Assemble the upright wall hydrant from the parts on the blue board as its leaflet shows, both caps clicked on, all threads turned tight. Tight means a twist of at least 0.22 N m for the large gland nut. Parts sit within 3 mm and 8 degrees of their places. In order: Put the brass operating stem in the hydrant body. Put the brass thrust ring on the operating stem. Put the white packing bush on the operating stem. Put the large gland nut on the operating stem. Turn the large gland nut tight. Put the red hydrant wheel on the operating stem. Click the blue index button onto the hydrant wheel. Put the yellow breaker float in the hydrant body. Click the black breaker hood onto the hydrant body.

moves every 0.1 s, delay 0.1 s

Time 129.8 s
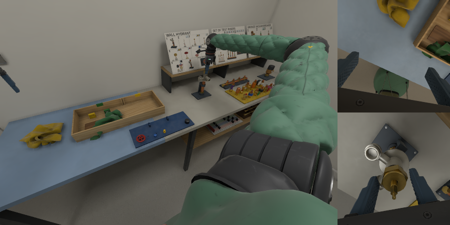C541 R575605489500600500508500600050e631537374 L338570349500600500574500567110e325537225 E458541

R501497497500445500500
R501497497500446500500
R501497498500446500500
R501498498500447500500
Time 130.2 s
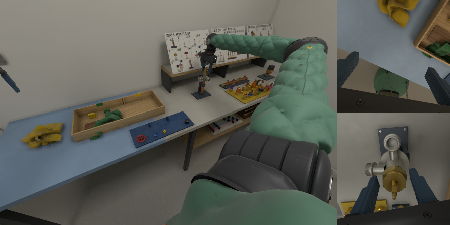C541 R575605489500600500434500575050e631538374 L338570349500600500574500567110e325537225 E458541

R501498497501449500500
R501497497501468500500
R501497497500489500500
hold
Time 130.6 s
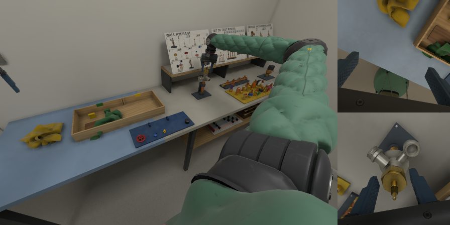C541 R575605489500600500402500518050e631539374 L338570349500600500574500567110e325537225 E458541

hold
R501497497500501500460
R501497497500501500460
R501497497500500500460
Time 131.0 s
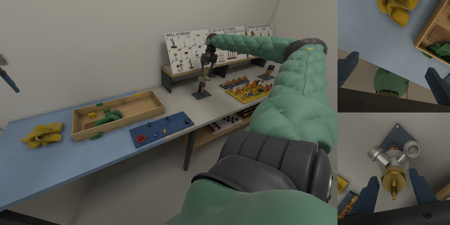C541 R575605489500600500401500516045e631538374 L338570349500600500574500567110e325537225 E458541

R501497497500500500490
R501497497500504500490
R501497497500522500490
R501497497500542500500
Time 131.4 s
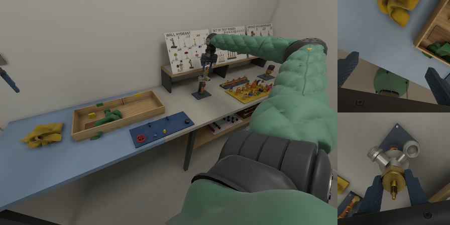C541 R575605489500600500402500518035e631538374 L338570349500600500574500567110e325537225 E458541

R501497497500552500500
R502497497500555500500
R502497497500555500500
R502497497500555500500
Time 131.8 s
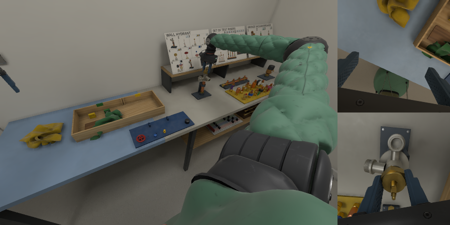C541 R575605489500600500437500577035e631537374 L338570349500600500574500567110e325537225 E458541

R502497497500554500500
R502497497500555499500e490491506
R502497496500554499500
R502497496500554500500
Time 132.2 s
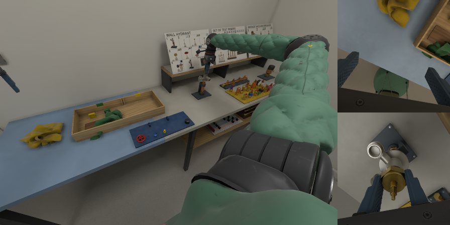C541 R575605489500600500512500599035e631536374 L338570349500600500574500567110e325537224 E458541

R502497496500554500500
R502497496500554499500
R502497495500555500500
R502497495500554500500
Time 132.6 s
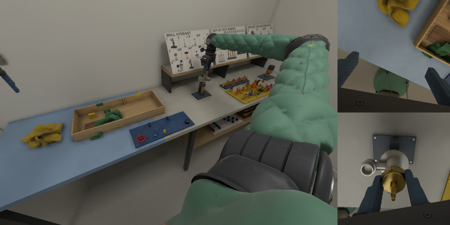C541 R575605489500600500580500560035e630535374 L338570349500600500574500567110e325537224 E458541

R502497495499553499500
R502497495499555500500
R501497495499553500500
R501497495499554500500
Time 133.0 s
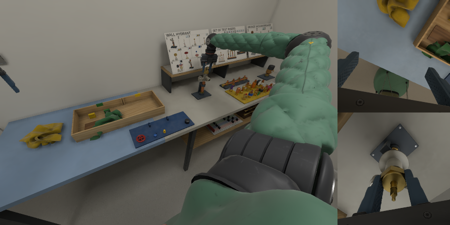C541 R575605489500600501599500484035e630533374 L338570349500600500574500567110e325537224 E458541

R501497495500553500500e486482507
R501497495499554500500
R501497495499554500500
R501497495500554500500
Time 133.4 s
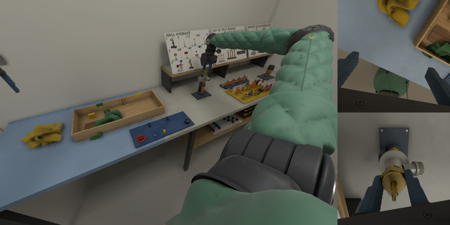C541 R575605489500600500557500418035e628528374 L338570349500600500574500567110e325537224 E458541

R500497496500554500500
R500497496500555500500
R500497496500553501500e484483507
R500497496500551500500
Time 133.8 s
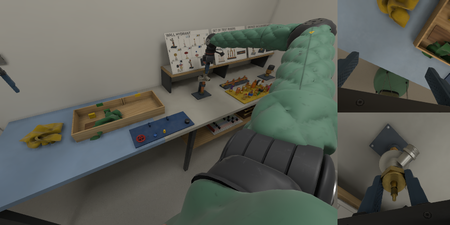C541 R575605489501600500480500402035e626524374 L338570349500600500574500567110e325537225 E458541

R500497497500532500500
R500497497500512500500
hold
hold
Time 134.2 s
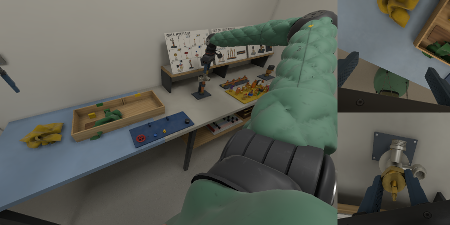C541 R575605489500600500436500423035e624519374 L338570349500600500574500567110e325537225 E458541

R500497497500499500515
hold
hold
hold
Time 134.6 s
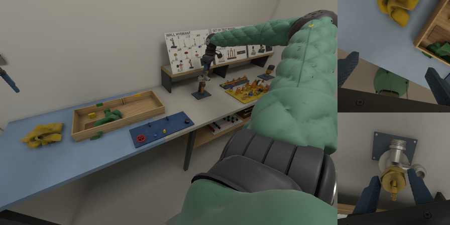C541 R575605489500600500436500423051e624519374 L338570349500600500574500567110e325537225 E458541

R501498497500496500500
R502498497500478500500
R501497497500458500500
R501497497500448500500
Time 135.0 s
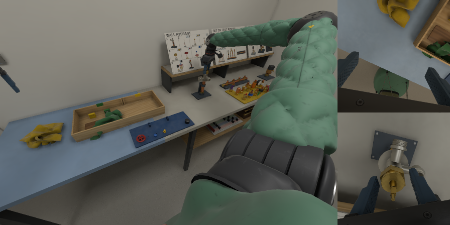C541 R575605489500600500447500415050e625520374 L338570349500600500574500567110e325537225 E458541

R501497498500446500500
R501497497500447500500
R500497497500447500500
R501498497500446500500
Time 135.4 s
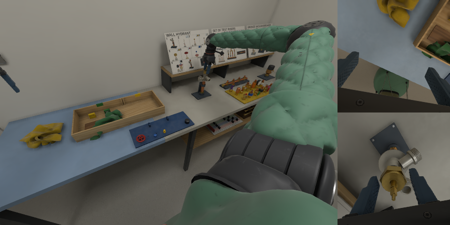C541 R575605489500600500524500403050e627526374 L338570349500600500574500567110e325537225 E458541

R501497497500446500500
R502497497500446500500
R502498497500446500500
R501498497500446500500
